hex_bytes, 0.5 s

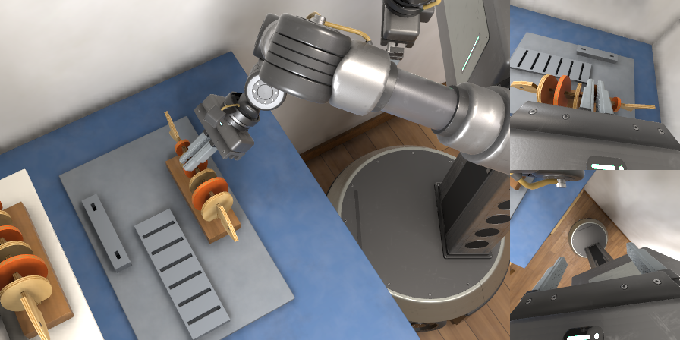R 218 889 676, -1 97 23, 9 -23 97, 110. L -108 1122 564, -67 64 -38, -49 0 87, 6. Base. Camera 1277, 1 90 44, 100 -1 0

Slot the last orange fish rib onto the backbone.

80080080080080080000074F801891800800800FFF800800800
